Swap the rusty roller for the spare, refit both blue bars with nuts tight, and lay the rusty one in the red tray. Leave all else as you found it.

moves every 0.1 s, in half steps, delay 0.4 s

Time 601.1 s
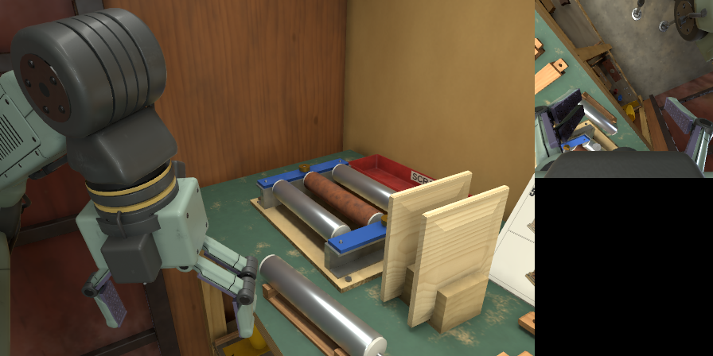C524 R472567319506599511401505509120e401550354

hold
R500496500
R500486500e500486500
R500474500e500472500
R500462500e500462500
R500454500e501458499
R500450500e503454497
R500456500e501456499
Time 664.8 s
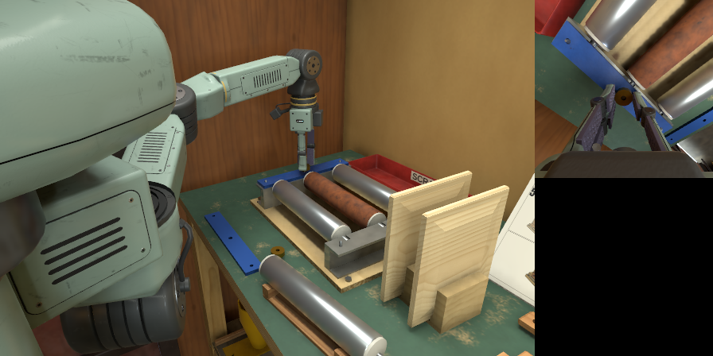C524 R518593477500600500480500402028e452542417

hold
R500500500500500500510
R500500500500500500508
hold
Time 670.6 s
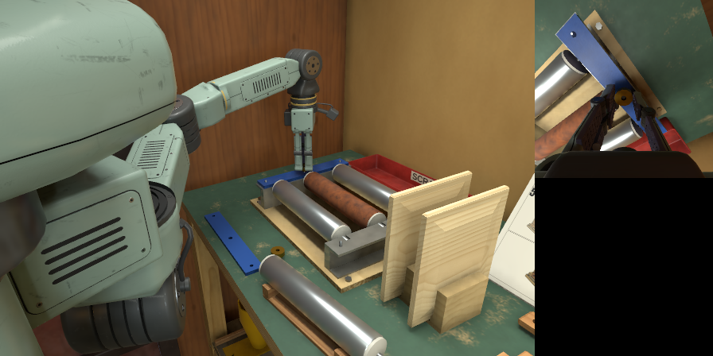C524 R518593478500600500509500600028e451547418

R500498500500382500500
R500498500500382500500
R500498500500380500500
R500498500500382500500
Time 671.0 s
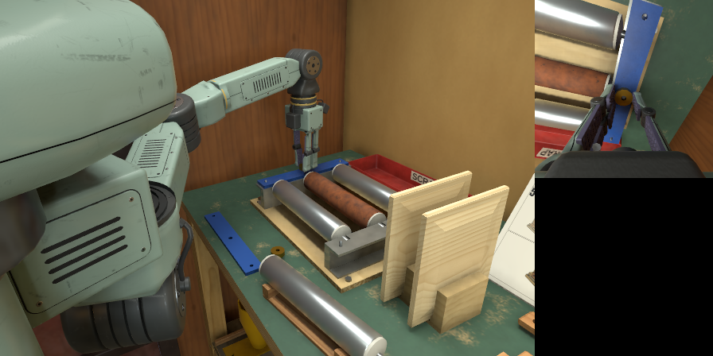C524 R518593478500600500428500569028e451546418

R500498500500384500500
R500498500500382500500
R500498500500382500500
R500498500500380500500
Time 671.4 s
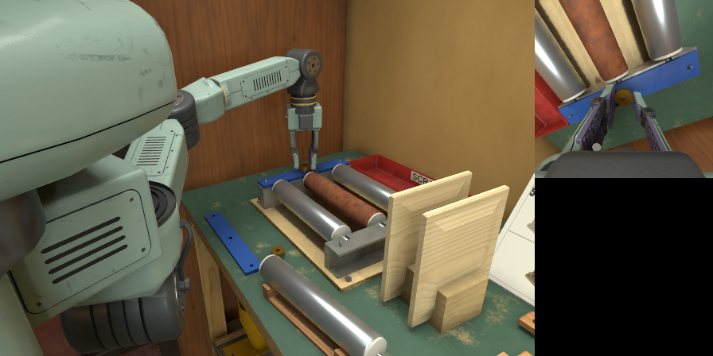C524 R518593477500600500401500487028e451545417

R500498500500384500500
R500498500501382501500
R500498500501408501500
R500500500500456500500
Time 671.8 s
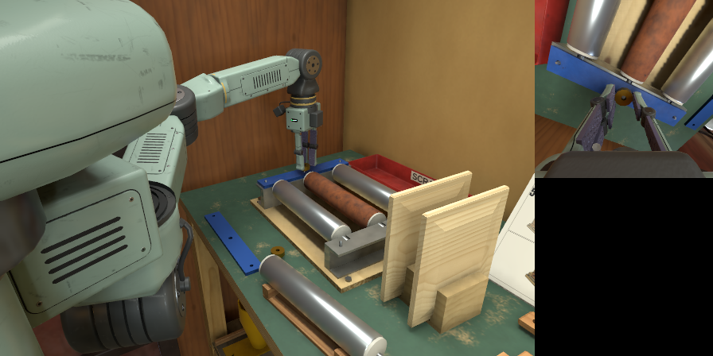C524 R518593477500600500440500420028e452542417

hold
hold
R500500500500500500510
R500500500500500500508
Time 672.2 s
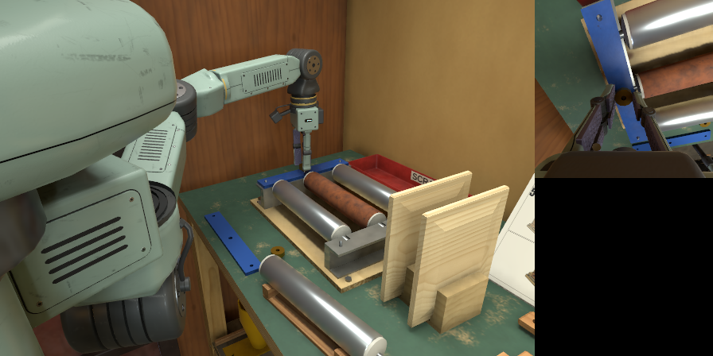C524 R518593477500600500520500402028e452540416

hold
hold
R500500500500508500500
R500500500500550500500
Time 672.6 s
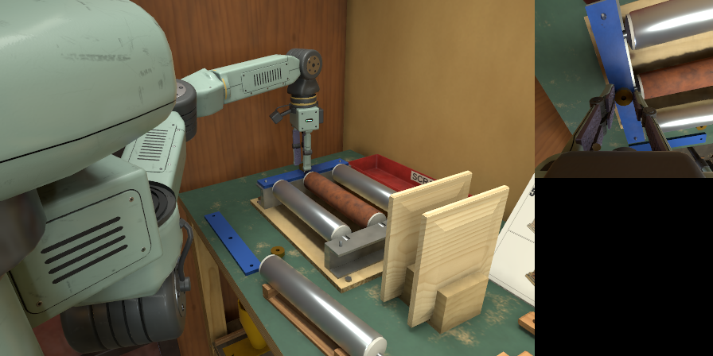C524 R518593477500600500522500402033e452540416

R500500500500592500500
R500502500500612500500
R500502500500614500500
R500500500500614500500
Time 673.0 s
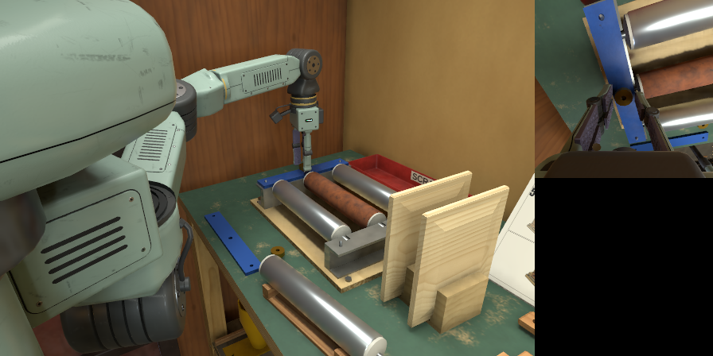C524 R518593477500600500519500402036e452540416

R500500500500614500500
R499500501500614500500
R500500500500614500500
R500500500500616500500
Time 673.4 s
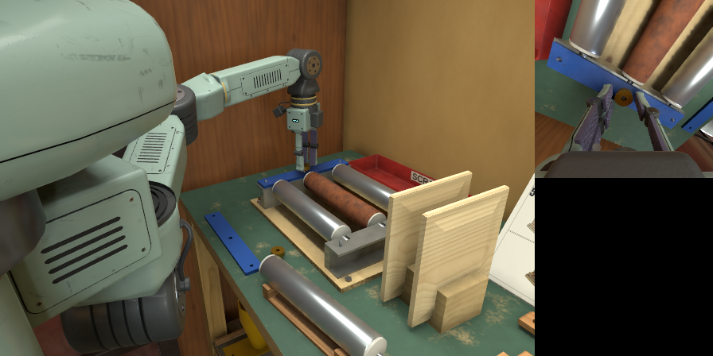C524 R518593477500600500445500417036e452542417

R500500500500616500500
R500500500500614500500
R500500500500614500500
R500500500500616500500
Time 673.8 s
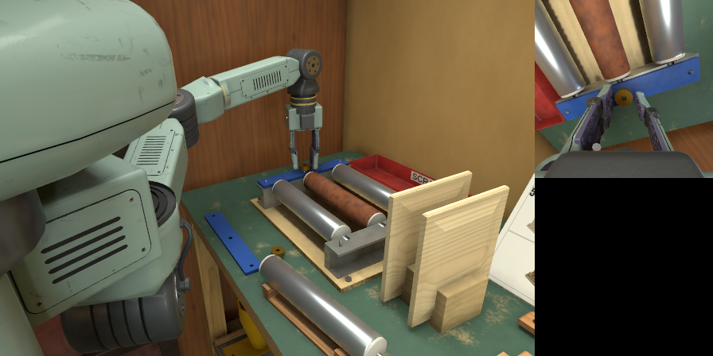C524 R518593477500600500400500500036e451544417

R500502500500618500500
R500500500500616500500
R500500500500606500500
R500500500500566500500
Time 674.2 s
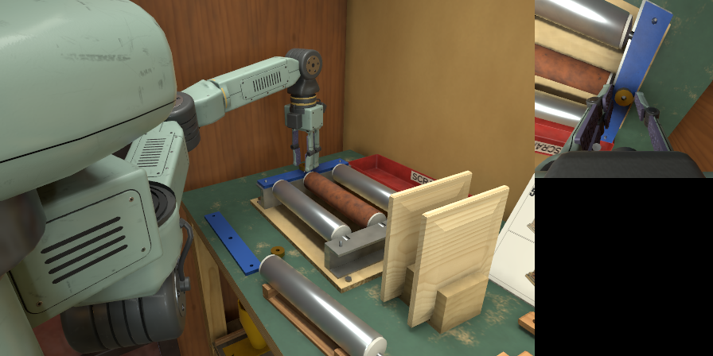C524 R518593477500600500436500577036e451546418

hold
hold
R500500500500500500500
hold
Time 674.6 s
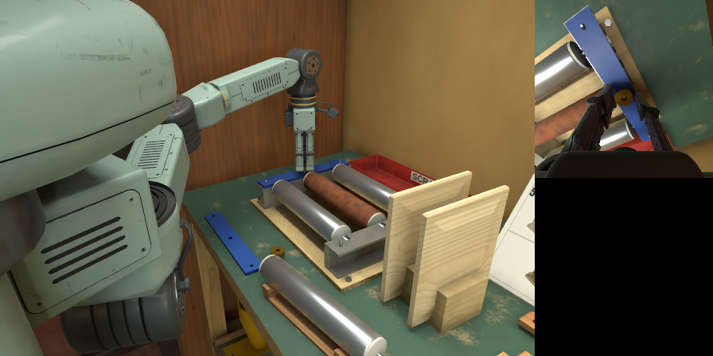C524 R518593477500600500511500599036e451547418

R500500500500500500464
hold
hold
hold
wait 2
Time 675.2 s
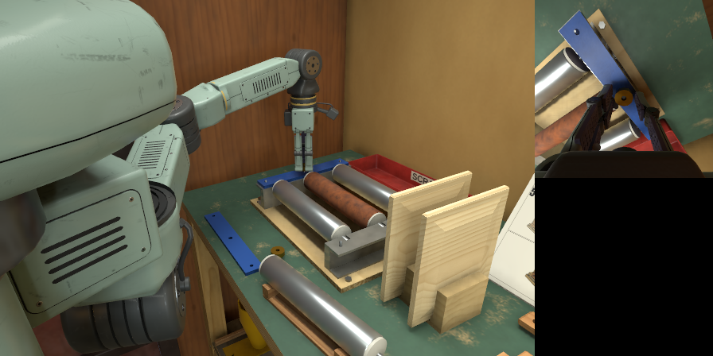C524 R518593477500600500515500599035e451547418

hold
hold
R500500500500492500500
R500500500500452500500
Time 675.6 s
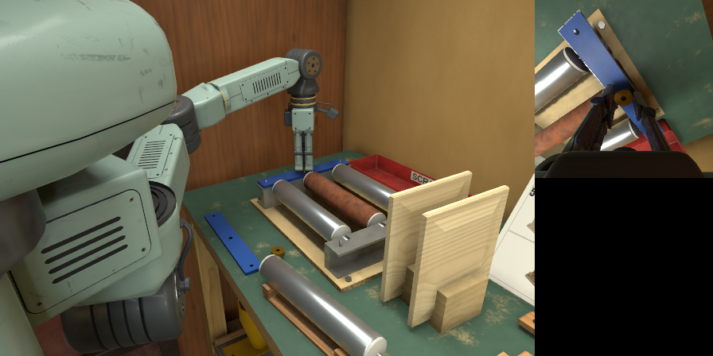C524 R518593478500600500515500599028e451547418

R500500500500408500500
R500500500500388500500
R500500500500384500500
R500500500500388500500
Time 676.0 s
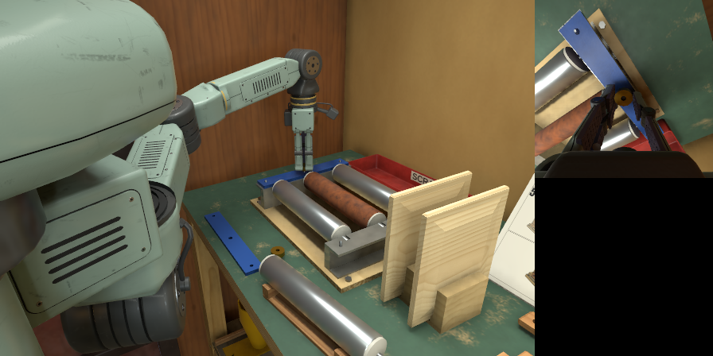C524 R518593478500600500514500599028e451547418

R500500500500386500500
R500500500500384500500
R500500500500386500500e500500500
R500500500500384500500
